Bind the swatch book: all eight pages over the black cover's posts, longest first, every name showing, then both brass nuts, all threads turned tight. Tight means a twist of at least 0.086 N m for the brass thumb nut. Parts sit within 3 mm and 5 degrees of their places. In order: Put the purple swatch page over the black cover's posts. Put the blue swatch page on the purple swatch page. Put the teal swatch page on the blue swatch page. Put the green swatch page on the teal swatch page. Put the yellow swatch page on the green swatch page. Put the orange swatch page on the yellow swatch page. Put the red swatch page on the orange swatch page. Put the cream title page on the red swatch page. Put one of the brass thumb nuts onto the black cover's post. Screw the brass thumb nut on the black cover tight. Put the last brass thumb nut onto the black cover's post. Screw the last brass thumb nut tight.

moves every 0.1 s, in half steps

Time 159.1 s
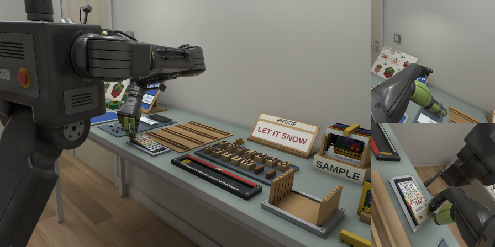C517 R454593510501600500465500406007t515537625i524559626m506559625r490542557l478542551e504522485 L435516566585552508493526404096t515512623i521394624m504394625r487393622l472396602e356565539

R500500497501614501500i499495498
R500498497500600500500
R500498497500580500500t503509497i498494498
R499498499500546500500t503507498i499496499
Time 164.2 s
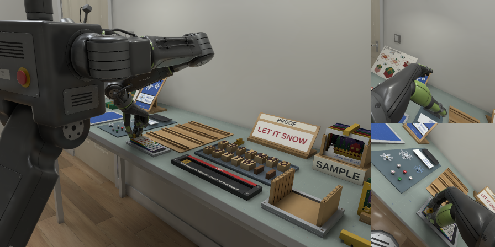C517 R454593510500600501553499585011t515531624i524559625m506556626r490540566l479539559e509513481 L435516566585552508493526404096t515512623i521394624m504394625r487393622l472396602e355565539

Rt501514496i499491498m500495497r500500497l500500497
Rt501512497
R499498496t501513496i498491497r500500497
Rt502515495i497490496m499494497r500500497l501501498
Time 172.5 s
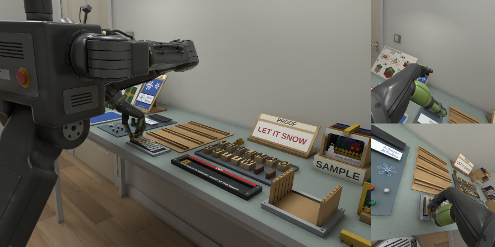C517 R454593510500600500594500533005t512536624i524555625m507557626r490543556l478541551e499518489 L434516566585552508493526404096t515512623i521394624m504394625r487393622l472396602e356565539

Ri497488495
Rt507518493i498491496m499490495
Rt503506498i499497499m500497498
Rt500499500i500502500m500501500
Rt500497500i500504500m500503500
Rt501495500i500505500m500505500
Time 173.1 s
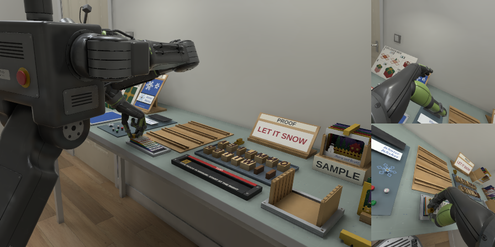C517 R454593510500600500594500533009t511534624i525557625m507559625r490543556l478541551e499518489 L434516566585552508493526404096t515512623i521394624m504394625r487393622l472396602e355565539

Rt503493500i500508500m500507500r500498504l500500503
Rt503496500i499507500m499505500r500499503l500499503
Ri499504500m499502500r500498507l501498506
Ri499500500m500499500r500500504l500499504
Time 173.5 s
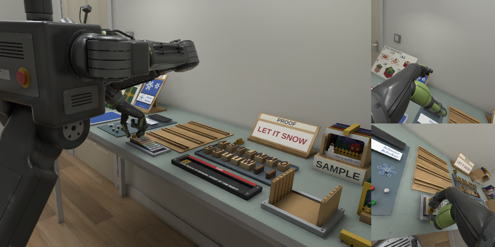C517 R454593509499600500594500533021t514529624i524565625m506566625r490541560l478540554e499519489 L434516566585552508493526404096t515512623i521394624m504394625r487393622l472396602e355565539

Ri500499500m500499500r500500504l500500503
Rr500500502l500500502
Rt501500501r500500502
hold
Rt501500500m500499500r500499502l501499501
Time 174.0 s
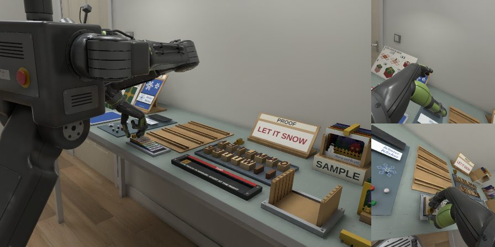C517 R454593510499600500594500533021t515529625i524564625m506565625r490541565l478539558e499519489 L434516566585552508493526404096t515512623i521394624m504394625r487393622l472396602e355565539

R501498499500494500500t500501500r500499501l501500501
R501498499500486500500r500499501
R503498497500472500500
R501498496500458500500
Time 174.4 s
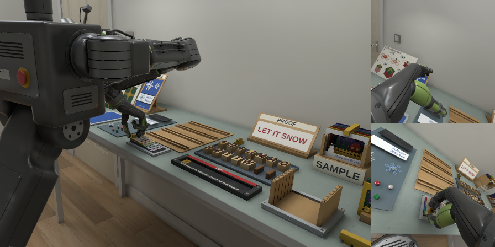C517 R454593510500600500588500547019t515530625i524564625m506564625r490540566l479539559e500517488 L434516566585552508493526404096t515512623i521394624m504394625r487393622l472396602e355565539

R501496499500444500500
R501498499500436500500
R500498497500440500500e541488470
R501498496500450500500e541504467
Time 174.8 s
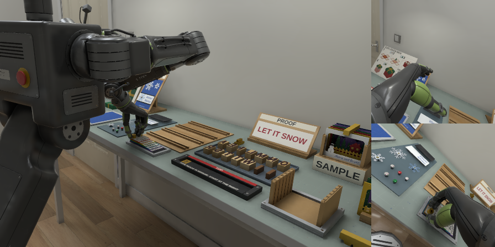C517 R454593510500600500559500581019t515530625i524564625m506564625r490540566l479539559e506512484 L434516566585552508493526404096t515512623i521394624m504394625r487393622l472396602e356565539

R501498496501472501500
R500498497501490501500
hold
hold
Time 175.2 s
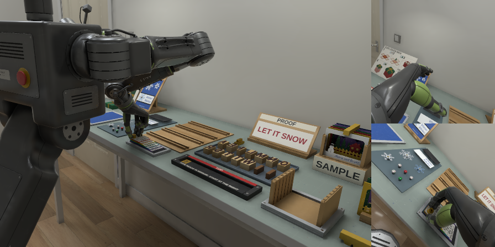C517 R454593509500600500552500585019t515530625i524564625m506564625r490540566l479539559e509512481 L434516566585552508493526404096t515512623i521394624m504394625r487393622l472396602e356565539

hold
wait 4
Rt500505500i500496500m500495500
hold
Rt500505500i500495500m500495500
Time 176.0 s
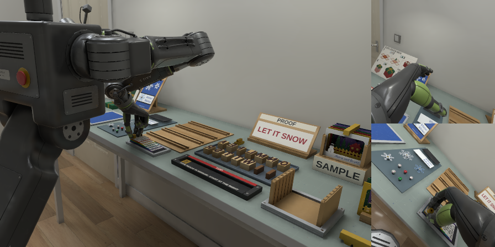C517 R454593510500600500552500585013t515533625i524561625m506560625r490540566l479539559e509512481 L434516566585552508493526404096t515512623i521394624m504394625r487393622l472396602e356565539

Rt500500499i500495500m500495500
Rt500499500i500495500m500499500
Rt500505499i499499500m500498499
Rt501516496i499496498m500495497r500500498l500500498
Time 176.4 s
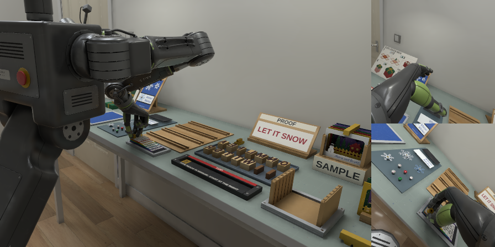C517 R454593510500600500552500585011t515532625i524558626m506558626r490540566l479539559e509512481 L435516566585552508493526404096t515512623i521394624m504394625r487393622l472396602e356565539

R501498496t502521493i498494497m499492496r500500497
Rt502518494i499493497r500500497l501500497
R501498499500502500500t502518494i498491497m499491496r500500497
R501498499500510500500t503517494i498490497m500491496r500500497l501500498
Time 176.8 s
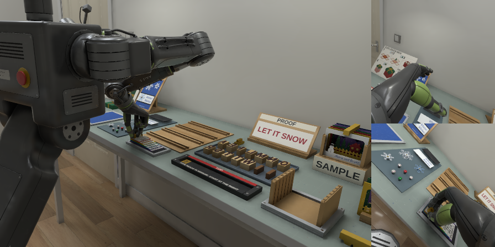C517 R454593509500600500553500585007t514536624i524559625m506557625r490540563l479539556e509512481 L434516566585552508493526404096t515512623i521394624m504394625r487393622l472396602e356565539

R500498497500518500500t503518493r500500497l500500498
R499498499500526500500i498490496r500500497l500500498
R499500499500532500500t503516494m500494497r500500497l500500498
R499500499501534499500t503517494m500493497l500501498
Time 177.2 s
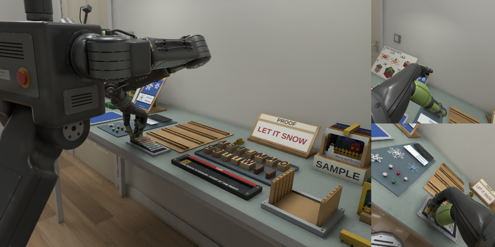C517 R454593509499600500567500574006t514536624i524558625m506556625r490540559l479540554e507515484 L435516566585552508493526404096t515512623i521394624m504394625r487393622l472396602e356565539

R499498499501534499500t504516494i498491497r500501498l500501498
R500498497500534500500t504517494
R500498497500534500500l500501499
R500500497500534500500t505517494r499501499l500501499
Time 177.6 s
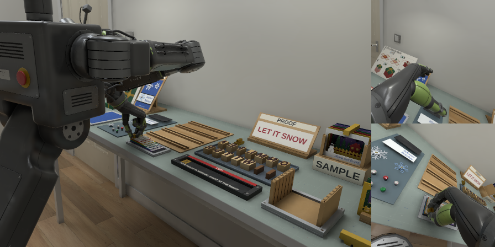C517 R454593509500600500584500555006t513536624i524557625m507557625r491541557l479541552e503519486 L434516566585552508493526404096t515512623i521394624m504394625r487393622l472396602e356565539

R500498497500534500500
R500498497500530500500e483498511
R500498497500524500500t507519493m499490495r500502499e486484511
R501498499500514500500t509521492i498492496m499488494
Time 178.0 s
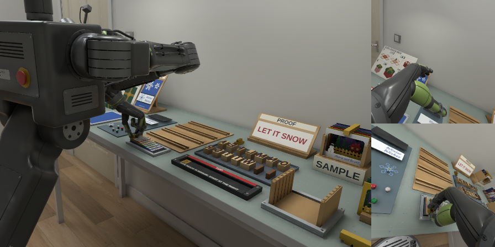C517 R454593510500600500594500535006t511537624i524556625m507558625r490542556l478542551e499520489 L434516566585552508493526404096t515512623i521394624m504394625r487393622l472396602e356565539

Rt510523491i498491496m499487494
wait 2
Rt508518494i498493498m499490496
Rt503506498i499498499m499496498
Rt500499500i500501500m500501500
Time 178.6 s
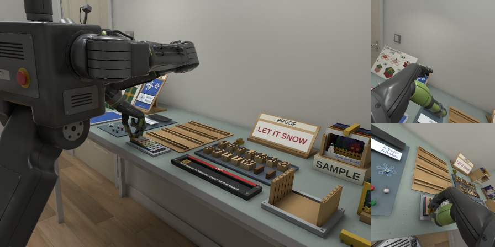C517 R454593510500600500594500533006t511536624i524556625m506559626r490543556l478542551e499519489 L434516566585552508493526404096t515512623i521394624m504394625r487393622l472396602e356565539

Rt500497500i500503500m500503500
Rt501495500i500505500m500505500
Rt503494500i500507500m500506499r500498504l500500503
Rt503495500i500507500m500504499r500499503l500499503
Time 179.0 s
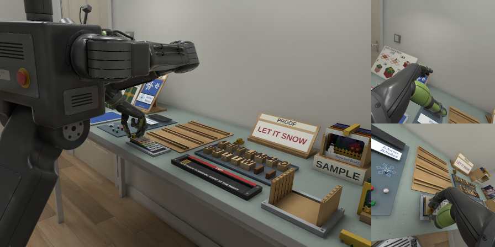C517 R454593509500600500594500533018t512530624i524563625m507564625r490542558l478541553e499519489 L434516566585552508493526404096t515512623i521394624m504394625r487393622l472396602e356565539

Rt503498501i500503501m500501500r500498507l501498506
hold
Rr500500504l500500503
Rr500500502l500500502
Rr500500502
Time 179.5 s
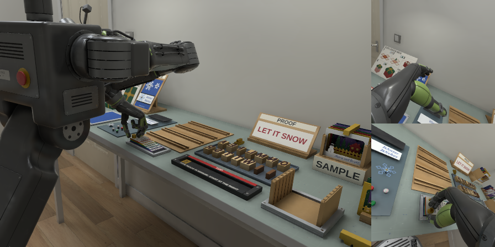C517 R454593510500600500594500533020t515529625i524565626m507564625r490541565l478540558e499519489 L434516566585552508493526404096t515512623i521394624m504394625r487393622l472396602e356565539

hold
R500496497t500499500i500501500m500501500l500500501
R500484497r500500501
R503470497e500460500
R520456491500504500500m500501500e507438493
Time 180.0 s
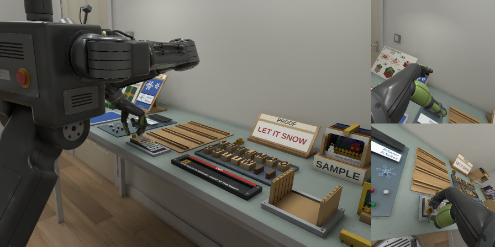C517 R454590509500600500594500533022t514528625i524565626m507565625r490541566l478540559e499516489 L434516566585552508493526404096t515512623i521394624m504394625r487393622l472396602e356565539

R538452484500508500500e531444477
R566464473500514500500e554460457
R593476466500518500500e563450442
R603486461500520500500e570454429
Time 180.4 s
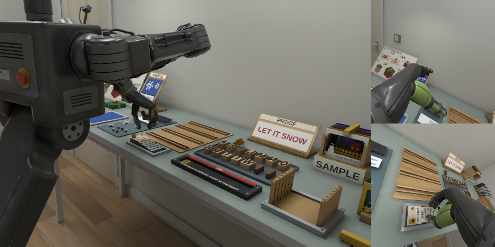C517 R468583505500600500597500524022t514528625i524566626m507566625r490541566l478540559e509504481 L434516566585552508493526404096t515512623i521394624m504394625r487393622l472396602e356565539

R603484461500520500500
R602486463500520500500
R602486463500522500500
R602486457499522499500
